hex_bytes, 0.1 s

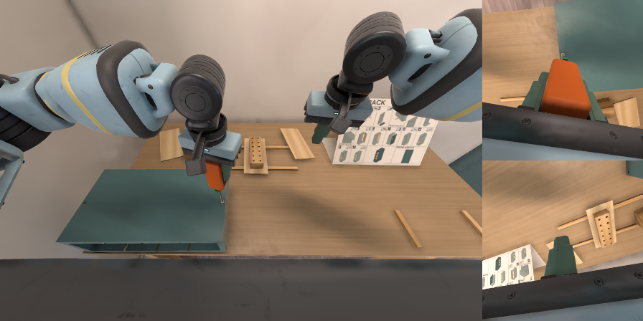R 196 281 311, 3 99 17, -99 0 17, 0. L -59 319 229, 0 100 1, -95 0 31, 42. Base. Head 0 50. Camera 618, 0 77 64, 100 0 0

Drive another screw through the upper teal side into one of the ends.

800800800800800800FFF800800800800800800B5E800800800800800
